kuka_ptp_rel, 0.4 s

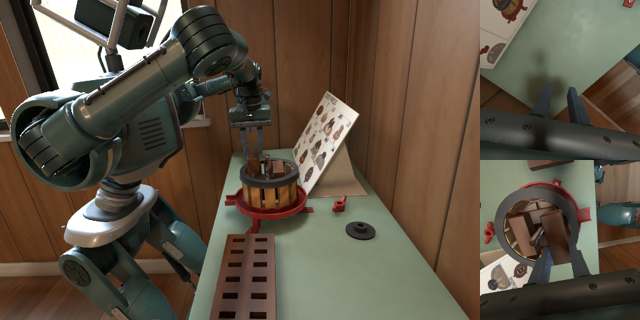R joints 119 -10 -103 92 -61 73 -7, 312 135 198, -1 0 -100, -98 -19 1, 29. L joints 117 110 -104 128 -90 104 -31, 255 449 168, 1 -1 -100, -77 -64 0, 26. Torso joints 331. Base. Camera 487 -607 480, -26 89 -38, 97 24 -10

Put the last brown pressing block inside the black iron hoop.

R: PTP_REL {A1 -0.36, A2 -0.61, A3 -0.59, A4 -1.05, A5 -0.37, A6 -0.27, A7 0.36}
R: GRIP(15.2)
L: PTP_REL {A1 -0.01, A2 0.07, A3 -0.02, A4 -0.06, A5 -0.03, A6 -0.04, A7 -0.13}
